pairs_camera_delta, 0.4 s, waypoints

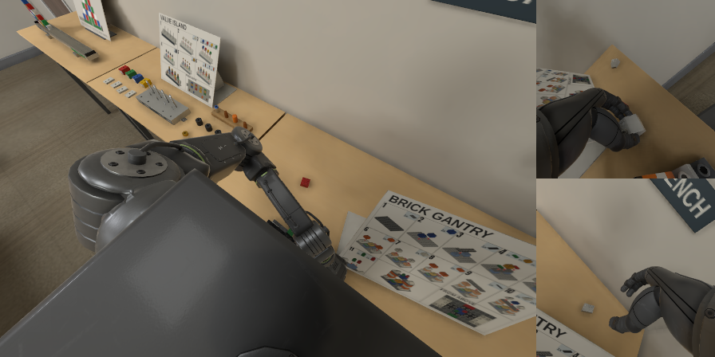R 525 44 313, 0 48 88, 46 -78 43, 44, tips 13 11 104, 20 67 105, 6 67 105, -8 34 55, -18 33 50. L 174 287 543, 0 48 88, -81 -51 28, 26, tips 13 -18 104, 20 -57 105, 5 -57 105, -8 -33 51, -18 -33 45. Base. Camera 1423, 0 -48 -88

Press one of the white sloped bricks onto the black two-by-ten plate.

R: position x=+0 y=+0 z=+0 grip=+1 thumb thumb_x=+0 thumb_y=+0 thumb_z=+0 index index_x=+0 index_y=+0 index_z=+0 ring ring_x=+0 ring_y=+0 ring_z=+0 little little_x=+0 little_y=+0 little_z=-1 | L: position x=-14 y=-47 z=-64 rotation rx=+0.0 ry=+7.5 rz=+13.8 grip=-15 thumb thumb_x=+2 thumb_y=-21 thumb_z=-6 index index_x=-1 index_y=+11 index_z=-3 middle middle_x=+0 middle_y=+10 middle_z=-4 ring ring_x=+0 ring_y=-1 ring_z=-2 little little_x=+0 little_y=-1 little_z=-2 | base forward=+0 left=+0 turn_left=+0.0
